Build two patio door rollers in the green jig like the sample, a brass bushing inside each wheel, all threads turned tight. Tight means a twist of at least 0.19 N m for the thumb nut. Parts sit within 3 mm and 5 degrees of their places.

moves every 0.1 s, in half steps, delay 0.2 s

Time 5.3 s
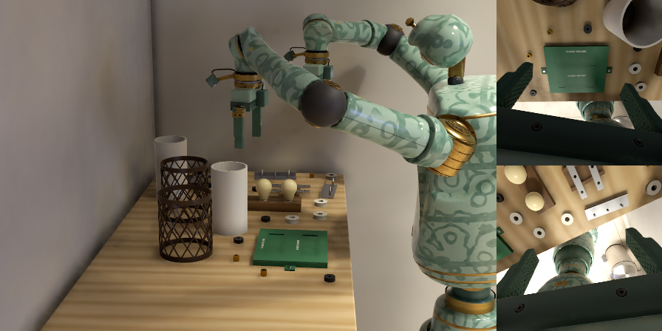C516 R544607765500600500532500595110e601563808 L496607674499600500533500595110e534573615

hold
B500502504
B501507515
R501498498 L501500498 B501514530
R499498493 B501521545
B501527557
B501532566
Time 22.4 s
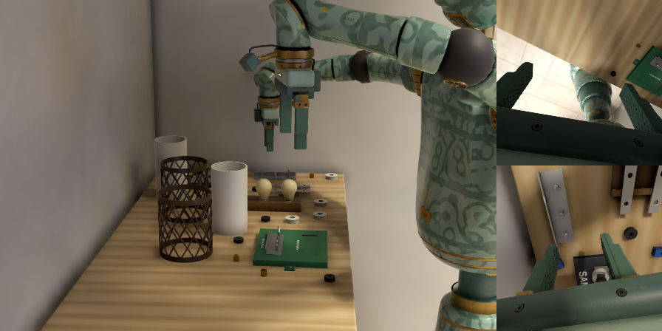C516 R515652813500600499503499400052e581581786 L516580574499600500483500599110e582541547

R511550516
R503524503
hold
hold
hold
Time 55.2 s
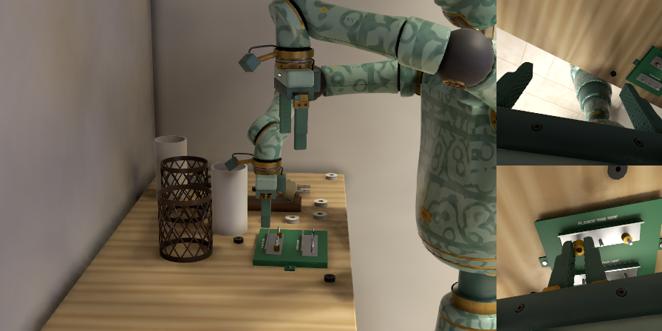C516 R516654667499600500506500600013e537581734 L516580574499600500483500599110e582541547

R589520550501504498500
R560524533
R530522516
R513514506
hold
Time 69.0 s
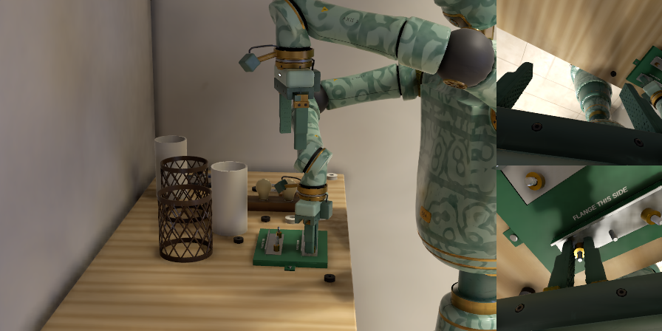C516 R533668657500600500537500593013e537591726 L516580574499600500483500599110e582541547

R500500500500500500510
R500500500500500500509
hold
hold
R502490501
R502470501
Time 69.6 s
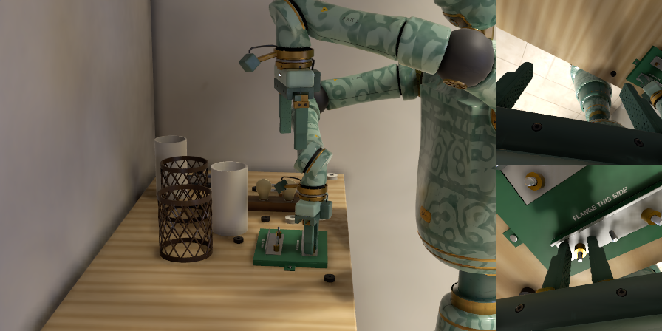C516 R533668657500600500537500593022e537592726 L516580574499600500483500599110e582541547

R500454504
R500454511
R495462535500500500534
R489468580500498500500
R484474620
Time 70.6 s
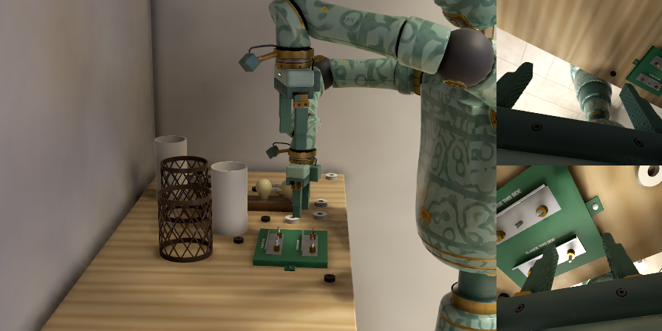C516 R528655693500600500534500594056e548579760 L516580574499600500483500599110e582541547

R486524612500498500500
R492528573
R496524533
R500514511
hold
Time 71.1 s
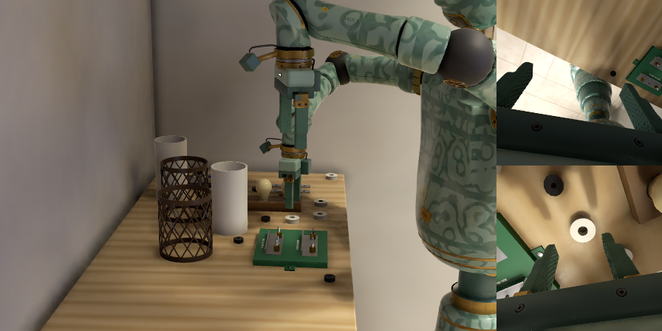C516 R526662717500600499533501594056e561579774 L516580574499600500483500599110e582541547

hold
hold
R502524501
R502548501
R502550501
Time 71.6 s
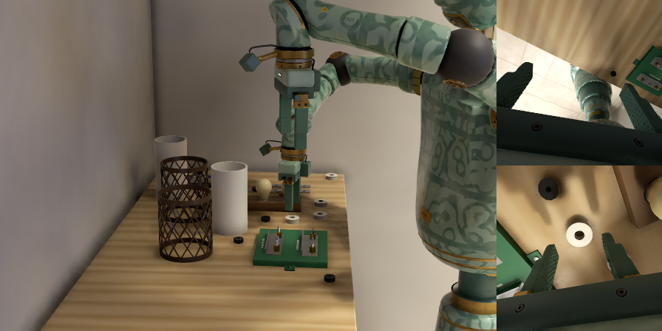C516 R526665717500600500533500594056e561580774 L516580574499600500483500599110e582541547

R502532501
R502516501
R503510499500500500473
hold
hold
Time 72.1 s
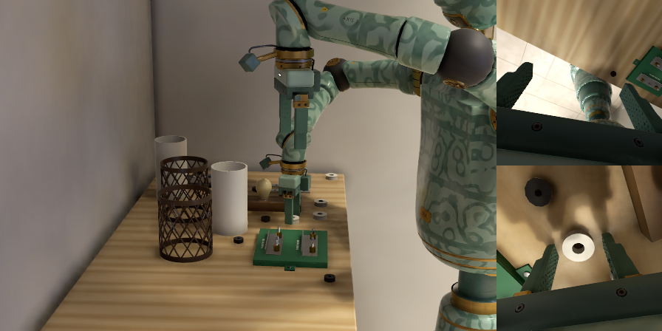C516 R526672717500600500533500594045e560584772 L516580574499600500483500599110e582541547

hold
R500498500
R500486500
R498474495
R491462472500496500500
R481456444500490500500
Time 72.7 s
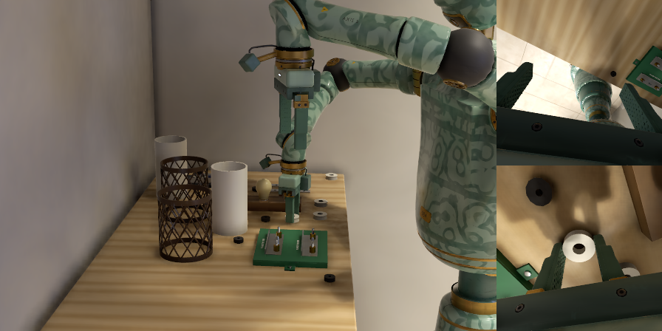C516 R526669717500600500533500594037e560583772 L516580574499600500483500599110e582541547

R469456416500484500500
R464460399500480500500
R462468389500476500500
R462474389500476500500
R469486407499484502500
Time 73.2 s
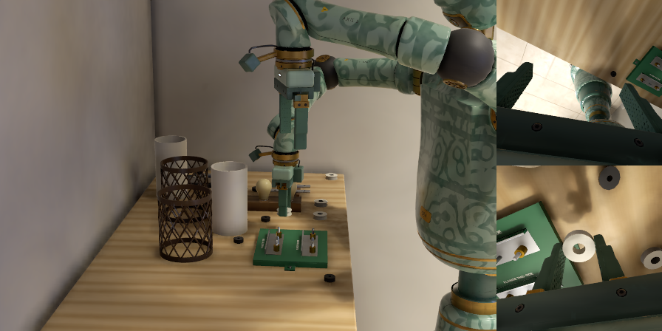C516 R517659692501600500516500599037e547580757 L516580574499600500483500599110e582541547

R478498431499490502500
R487510459
R495512482
R498510495
R500504500500498500500
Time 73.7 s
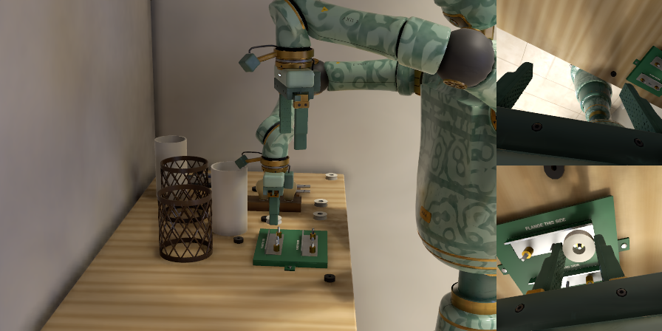C516 R513659679500600500510500600037e540581742 L516580574499600500483500599110e582541547

hold
R502498501500500500500
R504498502
R514500502
R524504500
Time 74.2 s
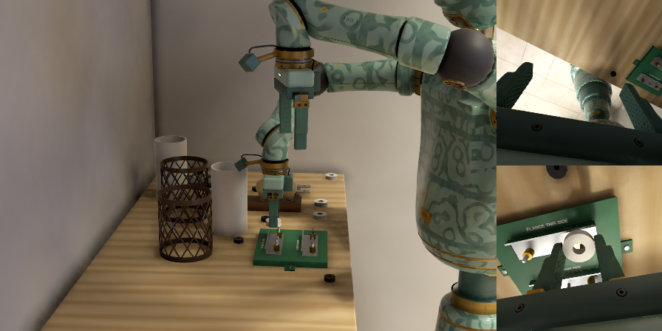C516 R513660679500600500509500600037e540581742 L516580574499600500483500599110e582541547

R520510500
R509516500
R502518501
R502516501
R502512501
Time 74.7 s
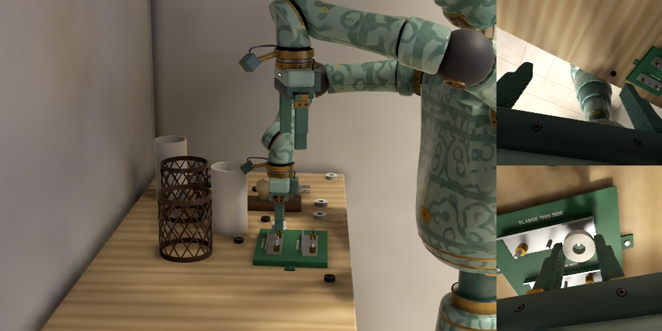C516 R516663679500600500509500600037e540583743 L516580574499600500483500599110e582541547

R502510501
R500508500
R500506500
hold
hold
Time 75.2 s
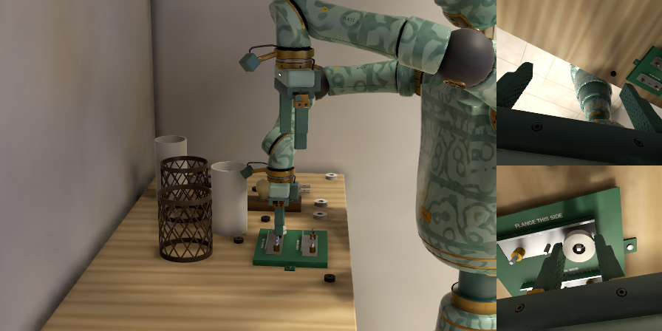C516 R516665679500600500509500600037e540584743 L516580574499600500483500599110e582541547

R502502501
R502498501
hold
R502498501
hold
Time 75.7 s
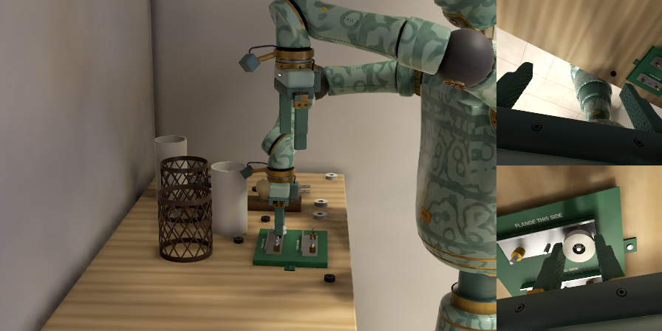C516 R516665679500600500509500600037e540584743 L516580574499600500483500599110e582541547

R503500499
R502504501
R502506501
R502506501
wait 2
R502502501
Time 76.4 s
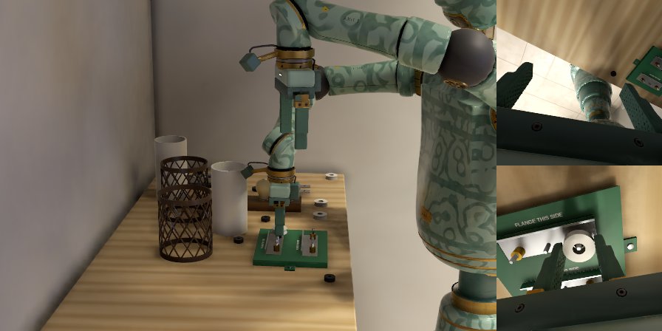C516 R516665679500600500509500600037e540584743 L516580574499600500483500599110e582541547

R502500501
R500498500
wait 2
R502500501
R502504501
R501506503
hold
R500506500
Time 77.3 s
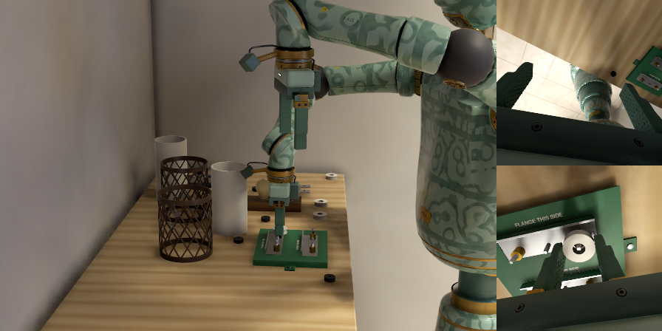C516 R516665679500600500509500600037e540584743 L516580574499600500483500599110e582541547

hold
hold
R502502501
R502500501
R499498502
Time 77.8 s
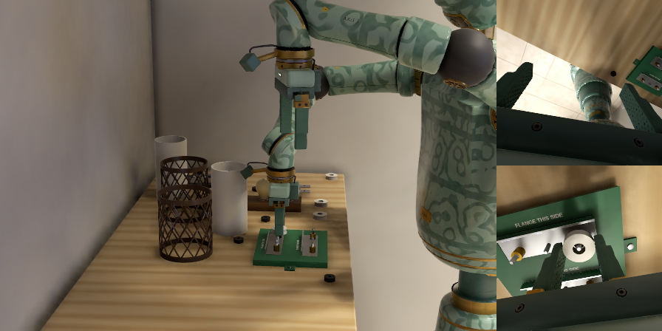C516 R516665679500600500509500600037e540584742 L516580574499600500483500599110e582541547

hold
hold
R502500501
R502504501
R502506501
R502506501
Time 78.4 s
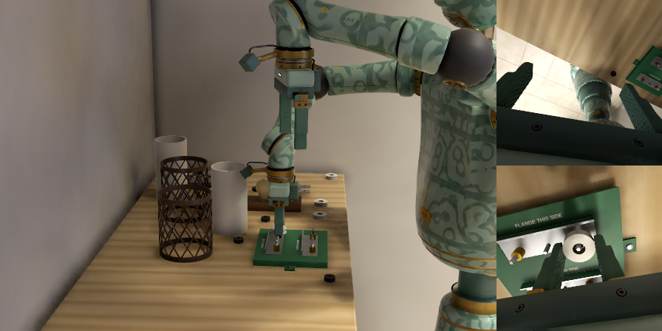C516 R516665679500600500509500600037e540584743 L516580574499600500483500599110e582541547

hold
hold
R502502501
R502498501
R500498500
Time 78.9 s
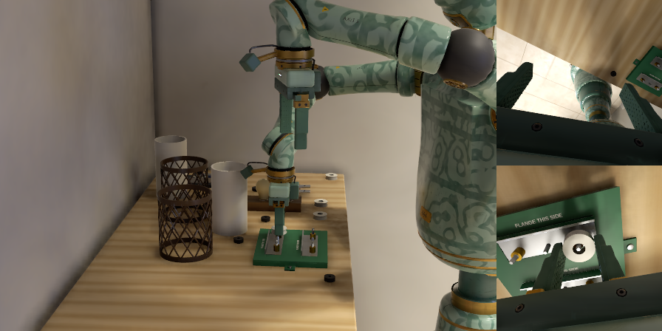C516 R516665679500600500509500600037e540584743 L516580574499600500483500599110e582541547

hold
hold
R500500500
R500504500
R500506500
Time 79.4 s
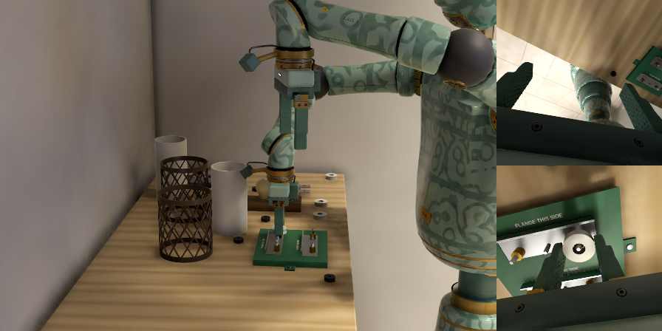C516 R516665679500600500509500600037e540584743 L516580574499600500483500599110e582541547

R501506503
hold
hold
hold
R501502503
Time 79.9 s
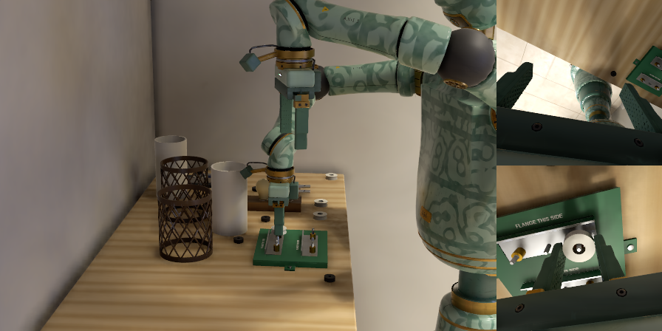C516 R516665679500600500509500600037e540584743 L516580574499600500483500599110e582541547

R502498501
R500498500
hold
hold
R503500499
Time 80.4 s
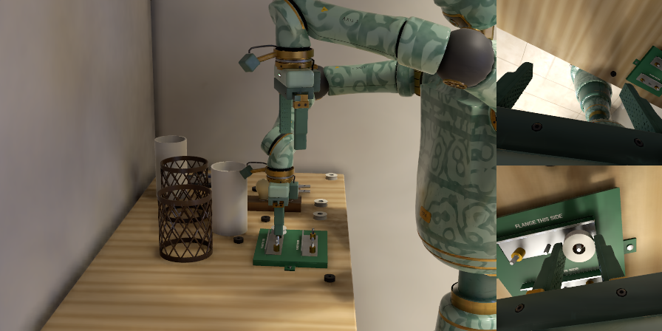C516 R516665679500600500509500600037e540584742 L516580574499600500483500599110e582541547

R500504500
R500506500
hold
hold
R500500500
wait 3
R502500501500500500510
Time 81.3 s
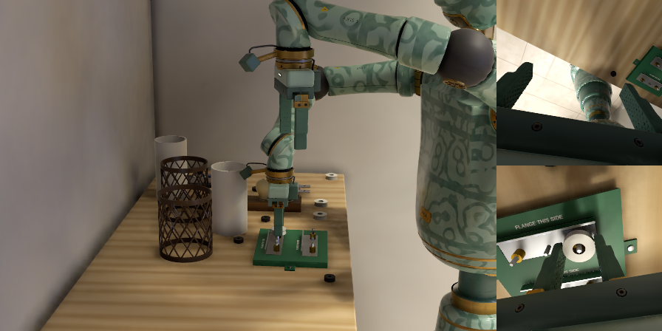C516 R515665679500600500509500600037e540584742 L516580574499600500483500599110e582541547

R502500501500500500507
hold
hold
R500494500
R502484501
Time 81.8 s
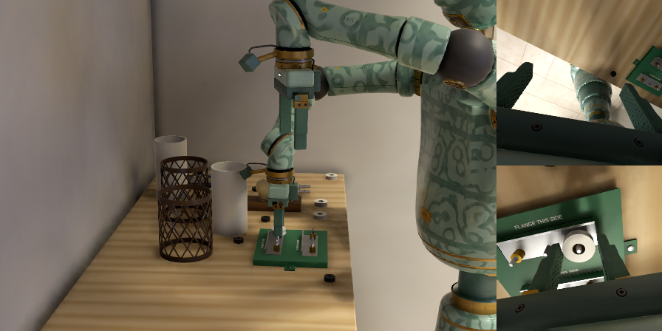C516 R516665679500600500509500600044e540584742 L516580574499600500483500599110e582541547

R503478499
R502484501
hold
R500498500
R501500498500500500475
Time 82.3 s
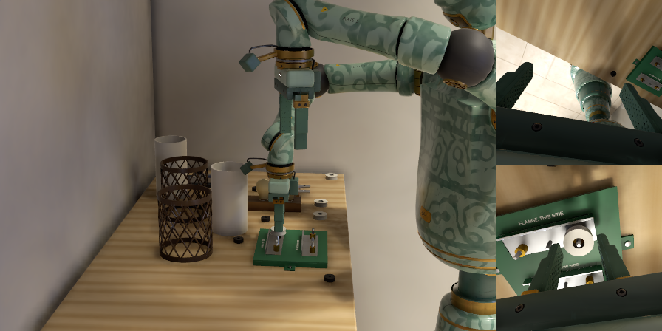C516 R516662680500600500509500600044e540582743 L516580574499600500483500599110e582541547

hold
hold
hold
hold
R502504501
R502510501
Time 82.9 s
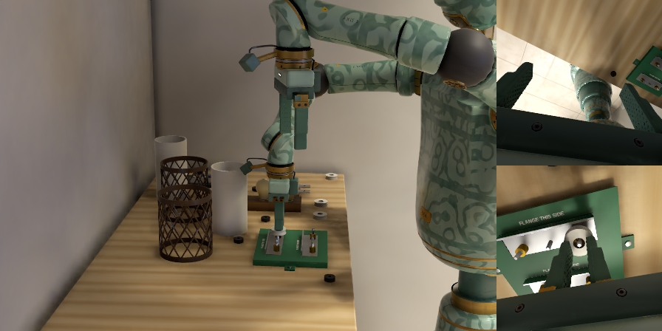C516 R516662679500600500509500600019e540582743 L516580574499600500483500599110e582541547

hold
R500506500
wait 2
R499508502
R499514502504500500500
R501520503
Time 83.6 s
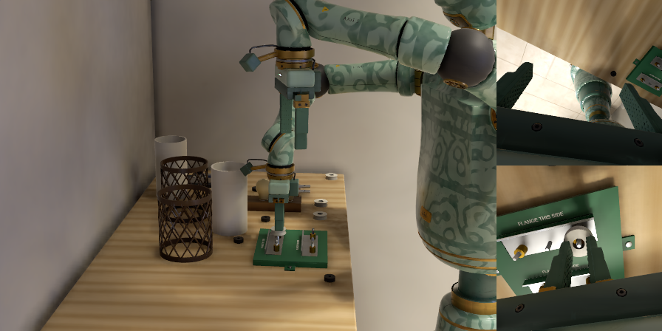C516 R516663679500600500509500600019e540583743 L516580574499600500483500599110e582541547

R501522503502500496500
R501524503496500494500
R501528503493500497500
R501528503493500501500
R501526503496500505500
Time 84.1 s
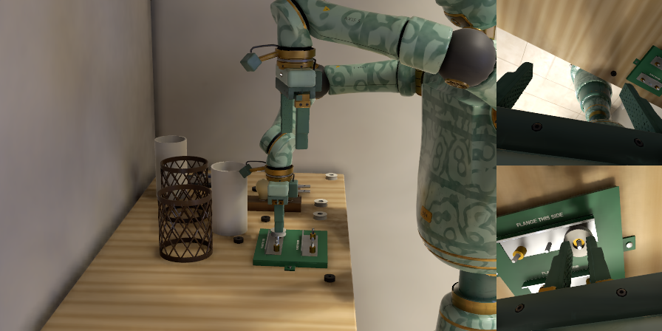C516 R516664679502600499510501600019e540584742 L517580574499600500483500599110e582541547

R501526503499500506500
R501528503505500504500
R501528503508500501500
R501526503510500498500
R501526503507500494500
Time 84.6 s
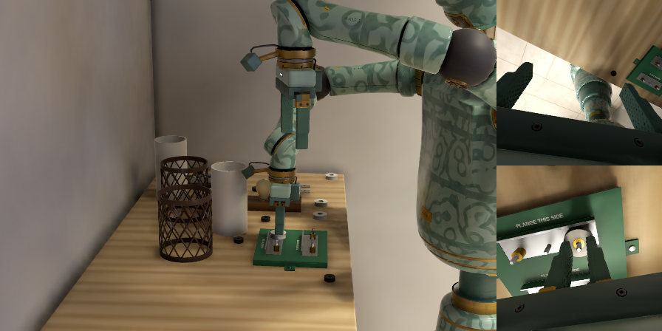C516 R516666679497600501510500600019e540584743 L517580574499600500483500599110e582541547

R501528503501500492500
R500530504499500493500
R500532504499498497500
R500532504499498502500
hold
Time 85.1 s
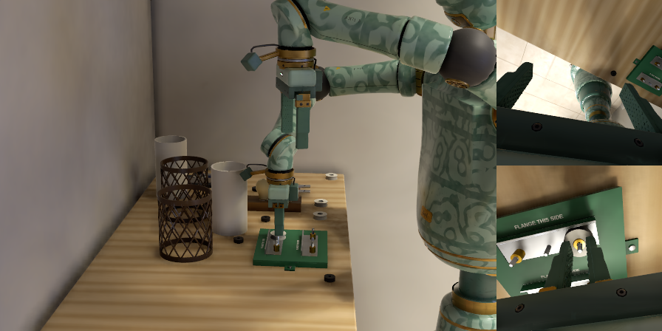C516 R516666679500600500509500600018e540585742 L517580574499600500483500599110e582541547

hold
hold
R499496502
R500482504501500498538
R498440510500502500500
R504404526500506500500
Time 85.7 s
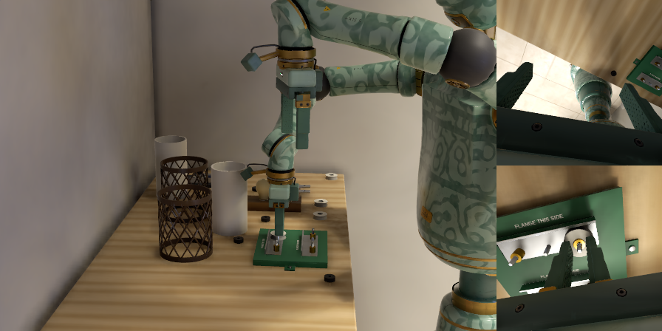C516 R515664679500600500509500600036e540583743 L516581574499600500483500599110e582541547

R506394555499510502500
R506416590500516500500
R506444616501520498500
R506466630501524498500
R513480633500526500500
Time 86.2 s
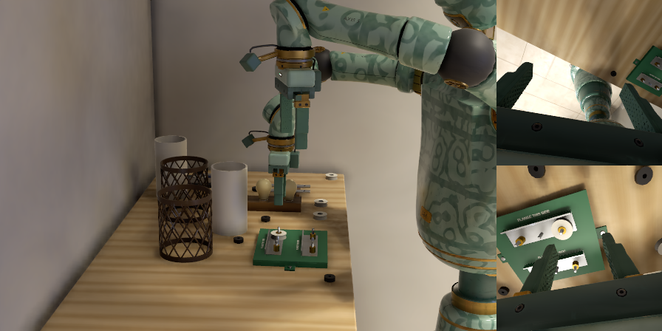C516 R516643697500600500520500598056e548571760 L516580574499600500483500599110e582541547

R520486633500528500500
R524490633503528499500
R528494635503530499500
R533496633501532498500
R538496631501534498500
